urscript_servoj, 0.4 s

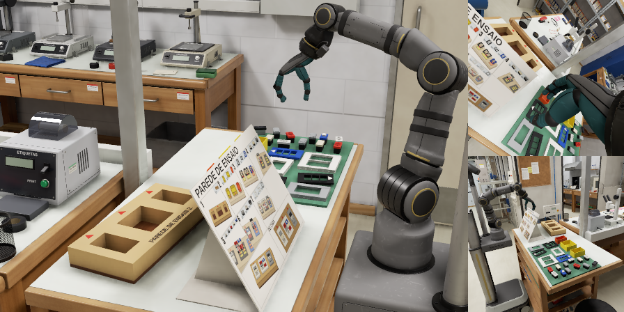R joints -44 -23 -66 89 -9 73 -25, 367 -203 338, -14 0 -99, 99 1 -14, 46, tips 13 10 105, 18 69 106, 3 69 105. Torso joints 586. Base. Camera 12 1274 793, 31 -87 -38, -94 -33 0
servoj([-0.7655, -0.3948, -1.1485, 1.5566, -0.1533, 1.2801, -0.4410])
rq_move(109)
set_thumb([0.013, 0.010, 0.105])
set_index([0.018, 0.069, 0.106])
set_middle([0.003, 0.069, 0.105])
set_torso([0.586])
set_base([0.000, 0.000, 0.0000])

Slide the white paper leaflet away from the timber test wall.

servoj([-1.0381, 0.0235, -1.3592, 1.4806, 0.1445, 1.3136, -0.3460])
rq_move(147)
set_thumb([0.013, 0.012, 0.105])
set_index([0.018, 0.066, 0.105])
set_middle([0.003, 0.066, 0.105])
set_base([0.000, 0.000, 0.0001])
